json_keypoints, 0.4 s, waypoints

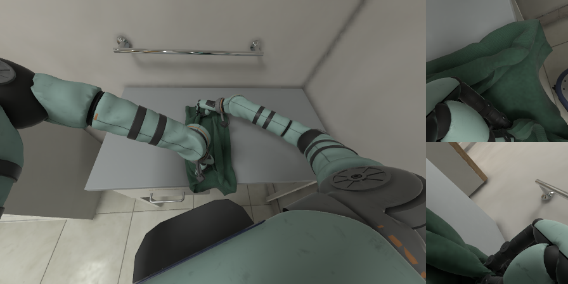R 575 -158 226, 32 34 -88, 60 64 47, 0, tips 14 27 105, 18 40 105, 3 38 105. L 303 -70 228, -10 46 -88, -20 86 47, 0, tips 12 -32 105, 18 -41 105, 2 -40 105. Base. Head -22 52. Camera 133 -30 732, 46 -23 -86, -37 -93 5
{"right": {"points": [535.9, -198.8, 332.2, 568.8, -164.4, 221.6, 580.9, -151.5, 231.0], "thumb": [13.9, 26.7, 104.5], "index": [18.4, 39.9, 104.8], "middle": [2.8, 38.1, 105.3]}, "left": {"points": [314.8, -124.5, 333.9, 300.9, -61.2, 232.4, 304.8, -78.4, 223.1], "thumb": [12.2, -31.6, 105.1], "index": [18.3, -41.4, 105.3], "middle": [1.7, -40.4, 105.2]}, "base": [0.0, 0.0, 0.000], "head": [-0.380, 0.900]}

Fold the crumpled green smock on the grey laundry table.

{"right": {"points": [535.3, -204.6, 325.0, 568.3, -170.3, 214.4, 580.4, -157.4, 223.7], "thumb": [16.6, 55.7, 92.1], "index": [14.4, 21.0, 94.3], "middle": [4.7, 29.1, 99.7]}, "left": {"points": [315.7, -121.1, 325.2, 301.8, -57.7, 223.7, 305.7, -75.0, 214.4], "thumb": [16.7, -62.3, 89.3], "index": [14.9, -21.3, 94.6], "middle": [4.7, -31.3, 100.1]}, "head": [-0.377, 0.900]}
